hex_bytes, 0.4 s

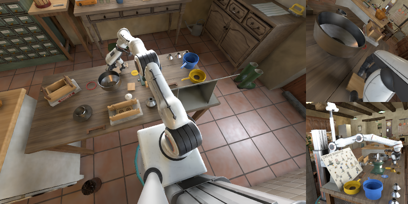R -308 732 689, -1 100 0, -89 -1 -46, 30, tips 22 31 158, 23 101 158, 9 63 94, -14 60 83, -31 58 76. Base. Camera 739, 0 88 47, 100 0 0

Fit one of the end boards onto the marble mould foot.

83F8205547CA7C68AFE4980A81F7FA80D7DF7F88008007E580380D7E27F780C7E9800800800
